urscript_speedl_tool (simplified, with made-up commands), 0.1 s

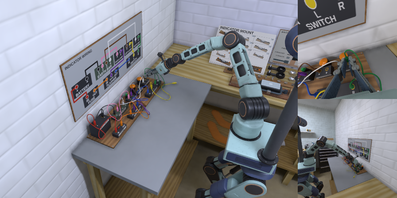R -8 921 1394, -70 64 33, 45 2 90, 11. Base. Camera 1009, 0 63 77, 100 0 0

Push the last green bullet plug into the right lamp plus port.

speedl(in_tool([-0.004, 0.001, 0.004, 0.00, 0.20, -0.01]), a=5)
rq_move(255)
set_base([0.000, 0.000, 0.00])
